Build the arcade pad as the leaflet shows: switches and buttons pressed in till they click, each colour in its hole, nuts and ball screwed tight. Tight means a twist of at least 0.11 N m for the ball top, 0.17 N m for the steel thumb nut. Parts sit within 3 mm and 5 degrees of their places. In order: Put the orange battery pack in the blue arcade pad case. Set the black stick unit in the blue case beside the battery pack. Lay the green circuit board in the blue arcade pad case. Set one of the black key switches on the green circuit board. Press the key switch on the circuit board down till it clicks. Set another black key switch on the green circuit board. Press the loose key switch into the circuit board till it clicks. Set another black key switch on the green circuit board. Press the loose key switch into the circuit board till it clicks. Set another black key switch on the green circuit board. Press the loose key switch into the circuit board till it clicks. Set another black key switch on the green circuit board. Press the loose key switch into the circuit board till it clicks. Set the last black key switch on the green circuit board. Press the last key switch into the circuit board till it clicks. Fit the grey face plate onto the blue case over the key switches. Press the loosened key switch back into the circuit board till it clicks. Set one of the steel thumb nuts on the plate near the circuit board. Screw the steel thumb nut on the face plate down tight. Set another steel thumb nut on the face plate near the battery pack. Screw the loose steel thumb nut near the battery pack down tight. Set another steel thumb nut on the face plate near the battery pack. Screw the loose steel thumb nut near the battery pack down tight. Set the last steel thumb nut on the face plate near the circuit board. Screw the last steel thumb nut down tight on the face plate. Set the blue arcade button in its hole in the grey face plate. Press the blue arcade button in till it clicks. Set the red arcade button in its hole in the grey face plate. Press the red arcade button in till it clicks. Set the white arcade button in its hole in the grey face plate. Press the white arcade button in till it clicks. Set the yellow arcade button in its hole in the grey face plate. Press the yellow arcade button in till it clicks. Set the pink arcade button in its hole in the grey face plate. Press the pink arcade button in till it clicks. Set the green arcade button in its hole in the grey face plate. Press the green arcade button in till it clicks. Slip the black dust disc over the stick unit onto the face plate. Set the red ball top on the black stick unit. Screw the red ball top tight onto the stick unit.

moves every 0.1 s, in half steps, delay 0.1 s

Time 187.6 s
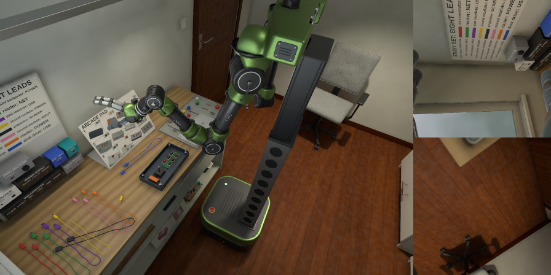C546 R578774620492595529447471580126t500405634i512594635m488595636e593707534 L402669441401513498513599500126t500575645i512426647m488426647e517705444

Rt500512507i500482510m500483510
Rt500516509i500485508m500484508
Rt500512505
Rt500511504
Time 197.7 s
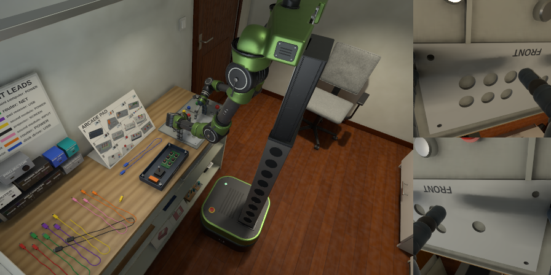C546 R502785581482594470548535580111t500451646i512580643m488579644e578706556 L481784545518594530548465581109t500549646i512423646m488423646e522704462

Ri500493504 Lm500512504
Ri500491505 Lm500510503
Ri500491505
Ri500489505 L505500503506502496500
R499500493491500505500i500485506m500483506 L505500503509502495500
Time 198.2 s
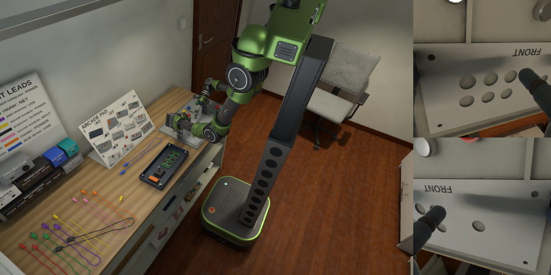C546 R503784582482594470548535580109t500451646i512578645m488577645e578706556 L481784545518594530548465580109t500549646i512423646m488424646e522704461

R499498493488500507500i500482506 L504498502512500493500
R501496494481500511500i500483506m500483506 L504494500516500490500
R503494495478498514500 L503492499520500485500m500504501
R502492496475498515500 L502490496523502484500m500507502
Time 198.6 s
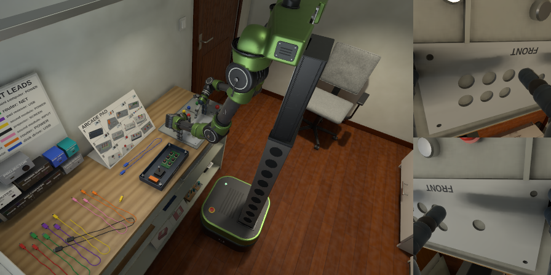C546 R503784582480592467548538579108t500451646i512576646m488576646e578706557 L481784545519592533547462579110t500549646i512422646m488423645e521704461

R502492496473498516500 L500490496526502483500m500511504
R502492496473500516500 L501490494526502483500m500516506
R504492497475500515500i500497500 L500492496525500485500m500517506
Ri500498500m500483506 L501496498
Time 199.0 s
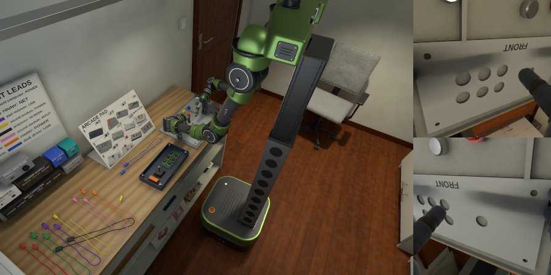C546 R503782583475587458545549575108t500451646i512576646m488575646e576705560 L480782544525587542545451575111t500549646i512421645m488422645e520704460

Ri500499500
Ri500494502m500482506 L505502503m500515505
Ri500491503 Lm500514505
Ri500488504 Li500511504
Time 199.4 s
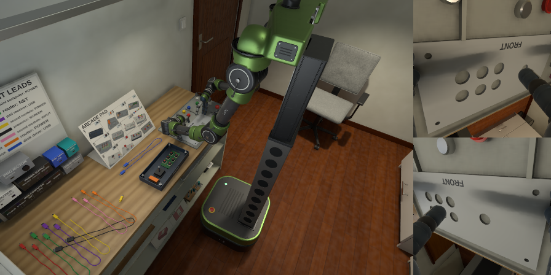C546 R503781583472584454543554572109t500451646i512577645m488576646e575704562 L479781544528584547543446572109t500549646i512422646m488424646e519704460

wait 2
R501504494497500501500 L504504500503502499500
R502508496504500497500 L504506497496502503500
R503512495512500493500 L503512499488502507500m500513504
R502516492521500488500 L505516503479500512500
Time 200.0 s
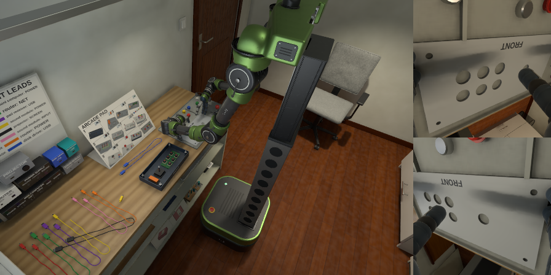C546 R504781584473585455544553573106t500451646i512574646m488574647e576704562 L479781543527585545544447573107t500549646i512424646m488426646e519704460

R497520488528498482500 L508520506472500518500
R494526484534500481500i500505499 L511524510466500521500
R493528481534500479500i500507498 L512526512466500521500
R495530482533500482500i500509497 L510528511468500520500
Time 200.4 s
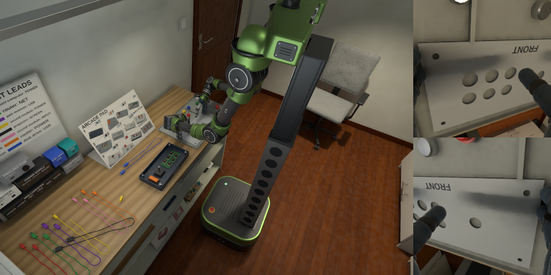C546 R503784584481593468548537580101t500451646i512570648m488568649e577706557 L480784544519593532548463579103t500549646i512428648m488431648e521704461

R494528484524500487500i500503499 L510528511477500516500
R495526487514500493500i500499500 L509526509487500509500
R497524488 L507522508
R497522488500500500500 L507520508
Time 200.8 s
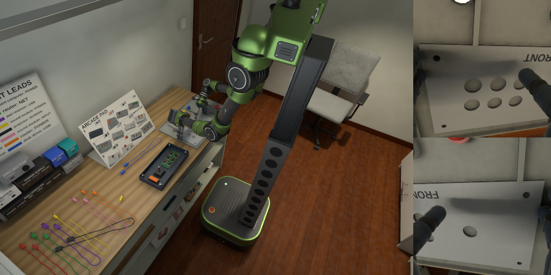C546 R503787582490598484550519584105t500451646i512576646m488570648e579706553 L480787545510598516551481584103t500549646i512428648m488430647e522704464

R495520487 L509520509
R496518485 L511518510
R494518484i500499501 L512516512
R494516484i500497502 L512516512
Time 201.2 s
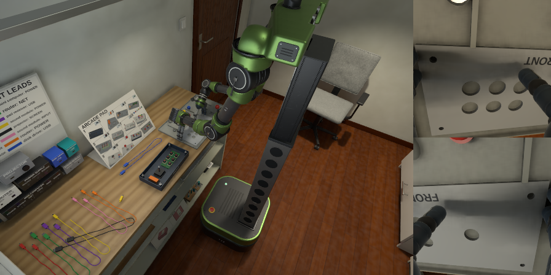C546 R502788581492599487551515585107t500451646i512576646m488575646e578706553 L481788546508599514551484585107t500549646i512425646m488425646e522704465

R495514487491500505500i500493503
R499514488i500488505
Ri500485506
R500512491
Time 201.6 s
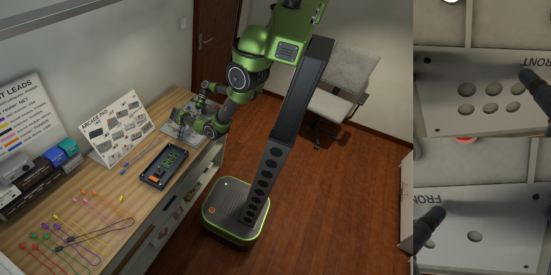C546 R501789580492599488551515585111t500451646i512579645m488579645e578706553 L481789547507599513551485585112t500549646i512420644m488421644e522704466

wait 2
R499516488494500504500 L508514506504500495500
R498518486497500501500 L510516507501500498500
R496520485 L511518510501502498500
R496518485496498500500 L511516510502502496500
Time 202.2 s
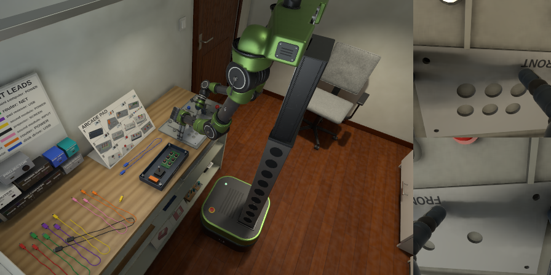C546 R501789580493599490552512585111t500451646i512579645m488579645e579706552 L482789547506599511551487585113t500549646i512419644m488420643e522703466

R496514485 L509512509
R498508486 L510506507
R498504486 L508502506
R499500488488500507500 L509498504510500494500
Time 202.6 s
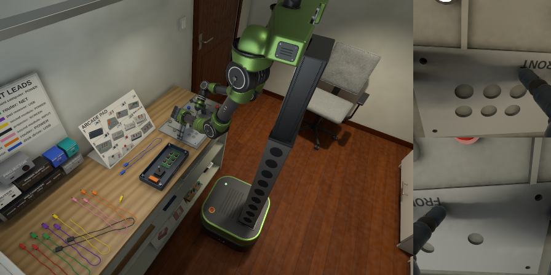C546 R501790580495599491551510585113t500451646i512581644m488581644e578706552 L482790548505599509551489585115t500549646i512417643m488418642e521703467

R501494489484500510500 L507492503515500492500
R502488490481500513500 L506486501519500489500
R503484493475498515500 L505482498525502485500
R503482495472498518500 L504478497528500482500
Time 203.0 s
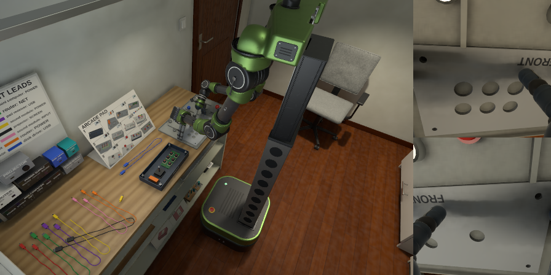C546 R501788580491599487551516584113t500451646i512581644m488581644e579707552 L482788548508599514551484585114t500549646i512417643m488418642e522704466

R504482495472500518500 L503480495528500482500
R504484497475500515500 L503486495526500483500i500509504m500514505
R503490495481500511500 L504490497i500508503m500515505
L504496500i500507503
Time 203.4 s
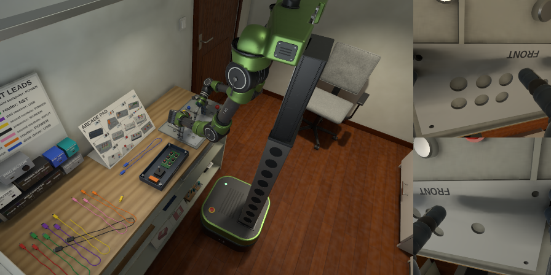C546 R501785580484596475549529582108t500451646i512576646m488575646e579706554 L482785547515596525549470582111t500549646i512421645m488422644e522704463

Ri500492503m500489504
Ri500496502m500487504 Li500505502
Ri500497501
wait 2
R502504496i500497501m500486504 L503500499
R504502500 L501500494
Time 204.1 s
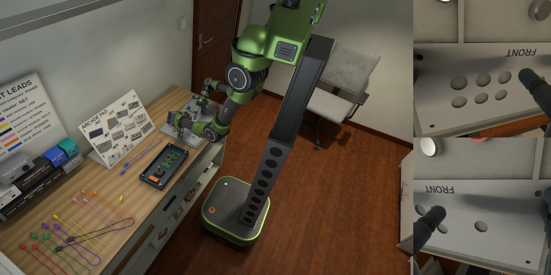C546 R501784580483595473548532581105t500451646i512573648m488573648e579706554 L482784547516595528549468581110t500549646i512422645m488422644e522704462

R505498503 L496494489
R506492505 L495490487
R509488509497500501500 L492486483501500498500i500504502
R512484512501500498500 L492484480499500502500i500506502
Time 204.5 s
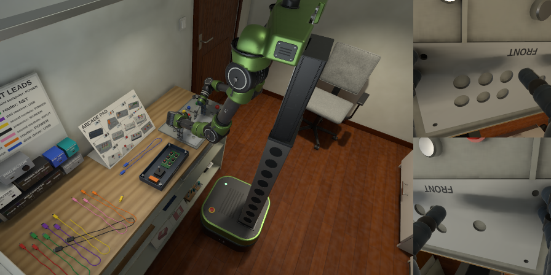C546 R502784581483595472548533581101t500451646i512570649m488569649e579706554 L481784546517594528549467581105t500549646i512425647m488429647e522705461

R516486518504500497500 L489486477496500503500
R516490523507500494500 L490490475494500504500
R514494518 L491494482494500504500
L494498488
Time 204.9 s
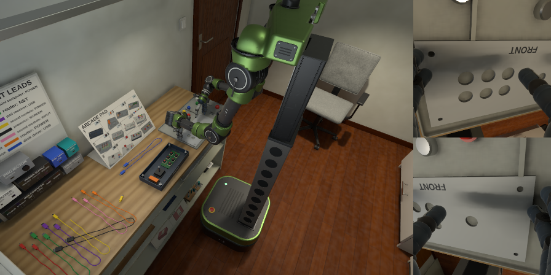C546 R504782583484595473549531582096t500451646i512570649m488559652e580706554 L479781543516595527549468581099t500549646i512431649m488436649e523705460

R503498504
hold
hold
hold
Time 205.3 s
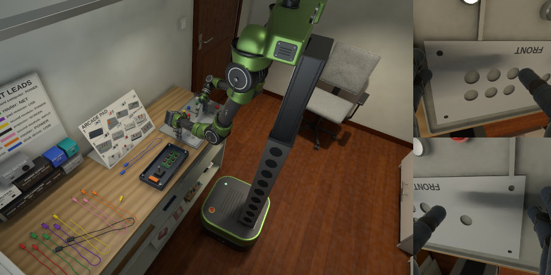C546 R505781585485596475549529582096t500451646i512570649m488559652e579706555 L479781542515596525549471582099t500549646i512431649m488436649e523705459

Ri500504497m500507496
Ri500494501m500500499
Ri500492502m500498499
Ri500489502m500493500
Ri500491501m500493500
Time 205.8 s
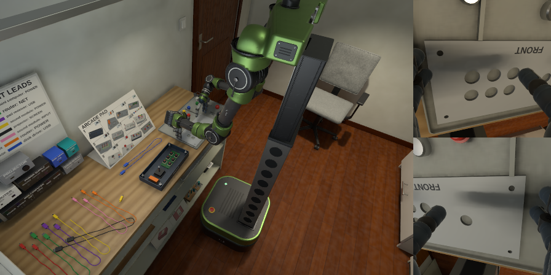C546 R504781585485596475549529582095t500451646i512566649m488560650e579706555 L479781542515596525549471582099t500549646i512431649m488436649e523705459

Ri500493501m500494500
Ri500493500m500494499
Ri500493500m500494499
Ri500494499m500494499
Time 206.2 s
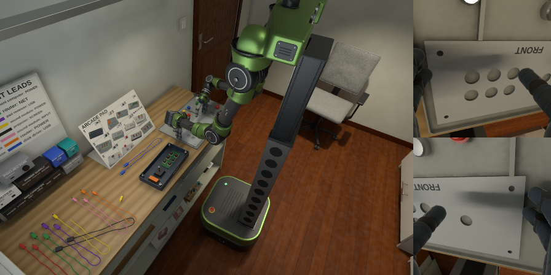C546 R504781585485596475549529582086t500451646i512556650m488552650e579706555 L479781542515596525549471582099t500549646i512431649m488436649e523705459

Ri500494499m500494499
Ri500494499m500494499
Ri500494499m500494498
Ri500494498m500495498
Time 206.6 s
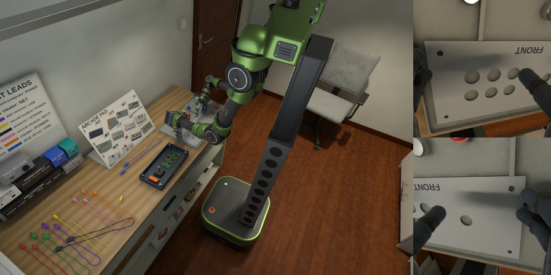C546 R504781585485596475549529582078t500451646i512548649m488544648e579706555 L479781542515596525549471582099t500549646i512431649m488436649e523705459

Ri500494498
Ri500495498 Li500497497m500499498
Li500507501m500509501
Li500510502m500510501
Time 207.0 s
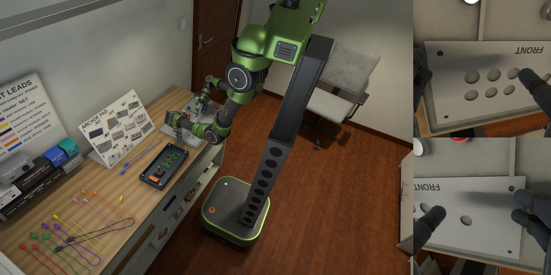C546 R504781585485596475549529582072t500451646i512541647m488539647e579706555 L479781542515596525549471582098t500549646i512431648m488437649e523705459

Li500513502m500512501
Li500510501m500509500
Li500508500m500507499
Li500508500m500507499
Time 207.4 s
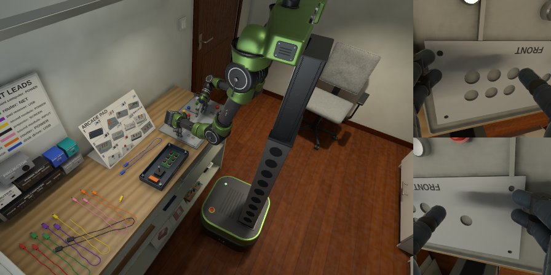C546 R504781585485596475549529582071t500451646i512539646m488539647e579706555 L479781542515596525549471582086t500549646i512443650m488449649e523705459

Li500507500m500507499
Li500507499m500506498
Li500506499m500506498
Li500506499
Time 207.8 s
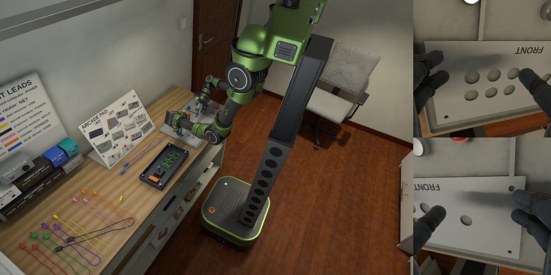C546 R504781585485596475549529582071t500451646i512539646m488539647e579706555 L479781542515596525549471582078t500549646i512452649m488457648e523705459

Li500505498
Li500505498
hold
Li500502499
R504498502499500502500 L500500496
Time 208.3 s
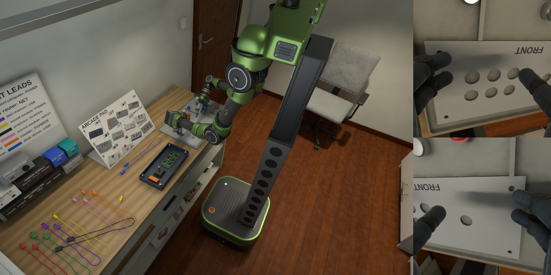C546 R504781585485596475549529582071t500451646i512539646m488539647e579706555 L479781542515596525549471582072t500549646i512460647m488461647e523705459

R511496514493500506500 L495504487494500504500
R520496527484500510500 L490512475488498507500
R525498536478500514500 L487518472482498509500
R526502539474500517500 L490522475483498512500
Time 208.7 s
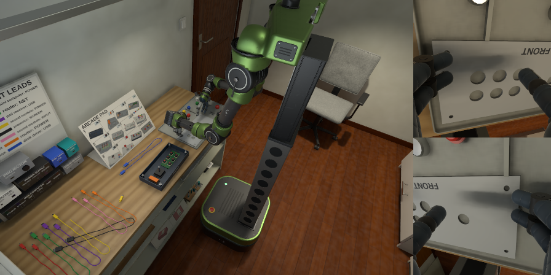C546 R506781587482594470548535581071t500451646i512539646m488539647e579706556 L477783539513597522550475583071t500549646i512461646m488461647e523705459

R523506535475498515500 L492522483488500507500
R519510529476498513500 L498522490
R513512519479500512500 L500518496
R510512511481500511500 L501514498
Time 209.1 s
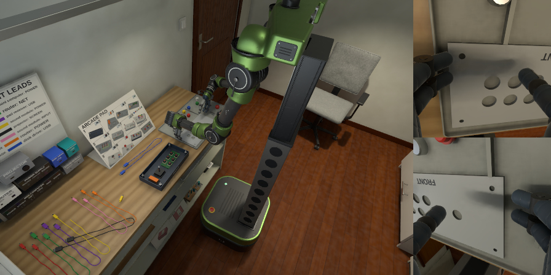C546 R509782593475587458544549575071t500451646i512539646m488539647e576704565 L476786537509598515550482585071t500549646i512461646m488461647e523705460

R506512505 L504508502
R504510502 L506504505
R502508496 L509498509505500498500
R502506496 L510496511512500494500
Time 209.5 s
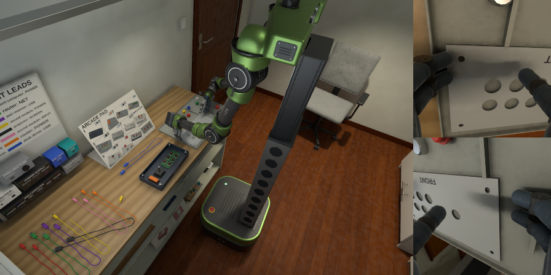C546 R510784594471583452542556571071t500451646i512539646m488539647e573702571 L476788537509598515550482585072t500549646i512460646m488460647e523705460

L509494509521500488500
R500502496 L508494506528500482500m500501500
R500500496 L504492500534500479500
R500500496 L500492496537500478500m500502500
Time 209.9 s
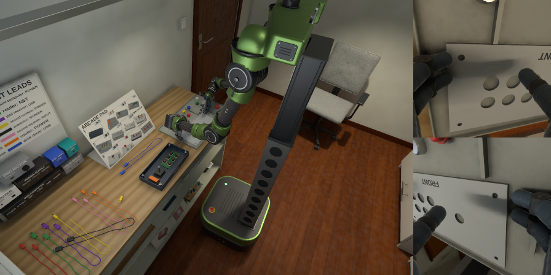C546 R510785593471583452542556571071t500451646i512539646m488539647e573701572 L478787539516595525549470582072t500549646i512460646m488460646e522705460

L495494491540500477500m500502501
R499502497 L494496488537500478500i500500501m500502501
L495496491527500484500
Lm500499501
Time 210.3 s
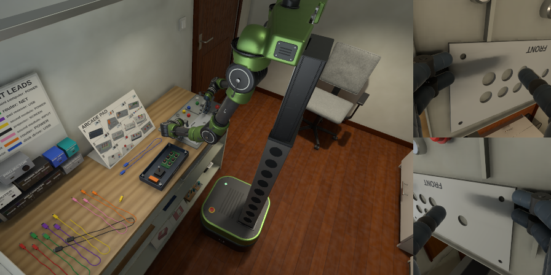C546 R510785593472583452542556572071t500451646i512540646m488539646e573701572 L477785539526586544544449574071t500549646i512460647m488463647e518704460

Ri500499501 Lm500497501
R502500496 Li500500499m500495501
Rm500500501 L503502499503500499500m500494501
Ri500499501 L503502499m500492501
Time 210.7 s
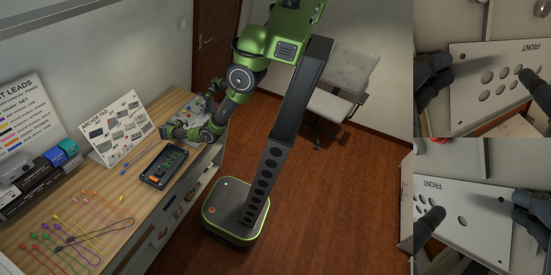C546 R510785593472583452542555572071t500451646i512539647m488539646e572701572 L477785538528583547543445572071t500549646i512461647m488462647e516703460

Lm500492500
Ri500499500
R505500494498504499500i500500499 L500502500500502500500m500496498
R509500491497506501500 L500502500500506500500i500501501m500498498
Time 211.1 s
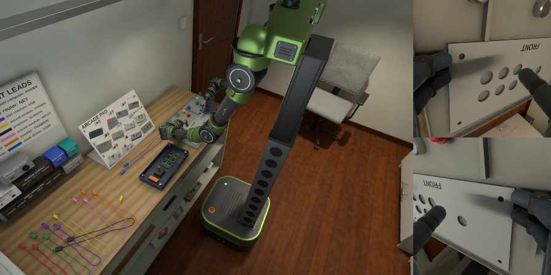C546 R510785593472583452542555572071t500451646i512539647m488539647e573701572 L477785538529583548543444571073t500549646i512460646m488459647e516703460

R510502489i500501499m500501499 L502502501503506499500m500499498
R506502487i500501499 L504502502m500500499
R502502487496502503500m500502498 L507504503504502497500i500502501m500501501
R500502487 L509504504505500498500m500502503
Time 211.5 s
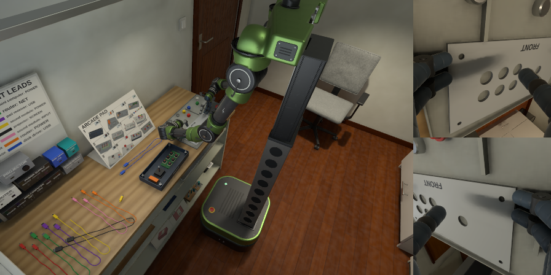C546 R511785592470583453544556570072t500451646i512540646m488540646e574702570 L477785539530583547544444570072t500549646i512460647m488460645e515703461

R497502488494500504500i500498501 L510504507506500496500m500505503
R497502488494500504500i500496503m500497502 L512504508507500494500i500503500m500506503
R497502488492500503500i500493504m500494503 Li500505499m500507503
R495504487492500503500m500493504 L513508510i500506499m500508503
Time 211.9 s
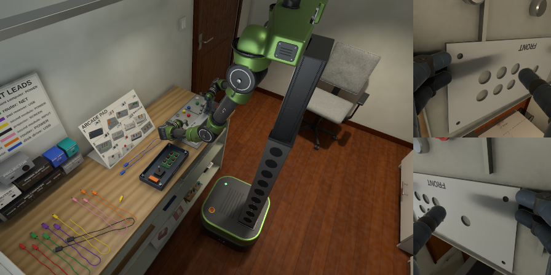C546 R510785592469582452544557569075t500451646i512543646m488543646e574702570 L477784539530582549543442569073t500549646i512459647m488459647e514703461

L513508510506500496500i500507498m500511502
R496508485494498504500i500495499m500495499 Li500508498m500513501
Ri500494498m500494498
hold
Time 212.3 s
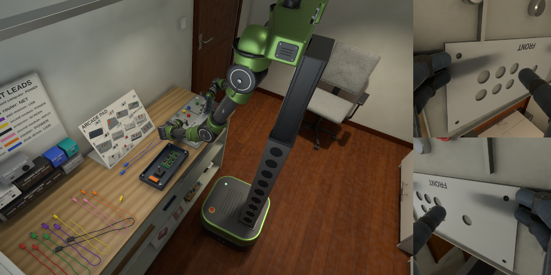C546 R510784592469582451544558569076t500451646i512544647m488544647e574702570 L477784539531582549543442569073t500549646i512460646m488458647e514702461

Ri500489498m500490498
Ri500484499m500486499
Rm500483499
R498504486 L514506509
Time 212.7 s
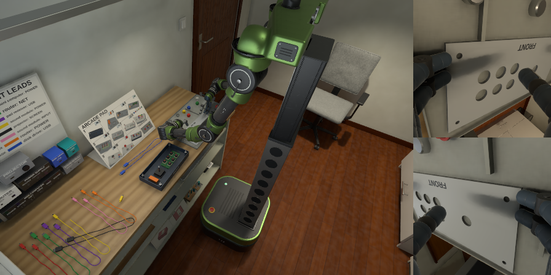C546 R510785591469582451544558569075t500451646i512544645m488543645e574702570 L477784539531582549543443570073t500549646i512460646m488458647e514703461

R498500486 L514504509
R499498484 L514502509
R499496484 L514500507i500497502m500505499
R499494484497500505500 L515500505509502500500i500495502m500506498
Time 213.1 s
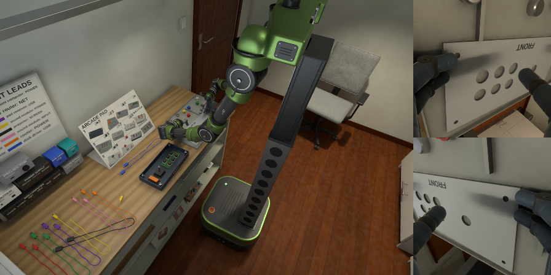C546 R511785592469581451543558569074t500451646i512543645m488542646e574702570 L477784539531582549543442569071t500549646i512466645m488456648e515703461

R501492483498500508500 L514498502510502502500i500495501m500508498
R503490484499498511500 L513496500511500505500m500516499
R502488486499498511500 L513494500511500505500m500519500
Ri500498501m500499501 Lm500520500
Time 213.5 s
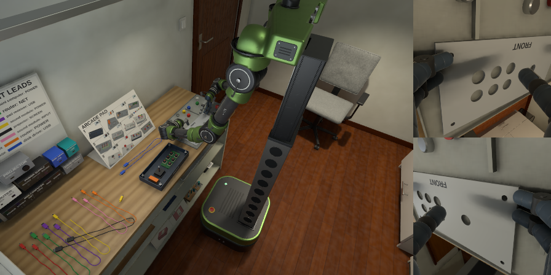C546 R511784591466581452542559569072t500451646i512541646m488540646e576703568 L478783540529581551545442568077t500549646i512461647m488450645e517704460

Ri500497502m500498502 L510496502
R501498489498500504500i500495502 L507498503
Ri500489501m500491501 Lm500519499
Ri500482499m500484499 Lm500518499
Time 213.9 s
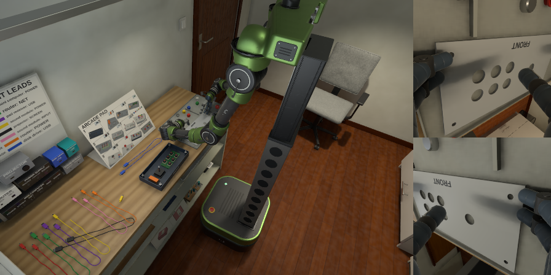C546 R511783590465580452540559570078t500451646i512547648m488546648e577704566 L479783539528581552546441566076t500549646i512461647m488451646e518704459

Ri500481499m500482499
Lm500518499
R498500490 L506498505m500518499
R497498488498498504500 L506496505504500500500
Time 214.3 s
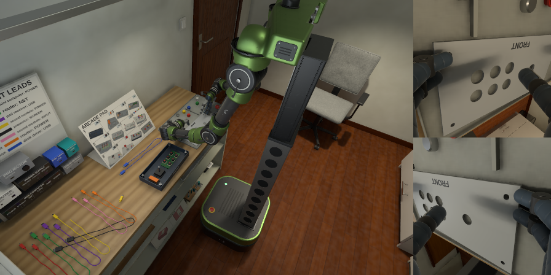C546 R511783591464581453540559570073t500451646i512542648m488541648e577704566 L479783539528581552546441566077t500549646i512461647m488449646e518704459

R497496488 L508494506505500503500
R500494487499498506500 L509492504507500503500
R502492486501500507500 L510492502507500503500m500520500
R502492486500500509500 L510490502507500503500
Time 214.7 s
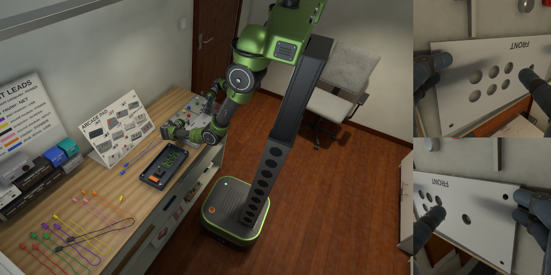C546 R511782590463581453539559571073t500451646i512541648m488541648e578704565 L479782539526581553547441566079t500549646i512461647m488446645e519705458

R502494487 L510492502507500503500
R501496489499498506500
R501498489498498504500
hold
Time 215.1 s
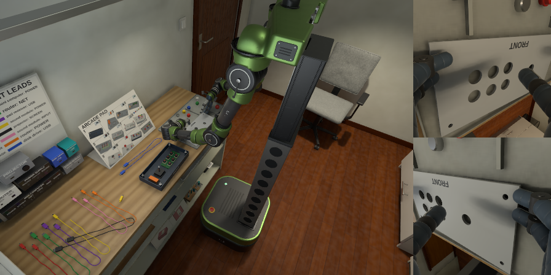C546 R511781590461580455538559572073t500451646i512541648m488540648e579705563 L480781539524580554549442565079t500549646i512461647m488446645e522705457

R498500490
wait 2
R501498489497500505500 L506498505504500500500
L507496503505500503500
R502498490498498508500 L507494503505500504500
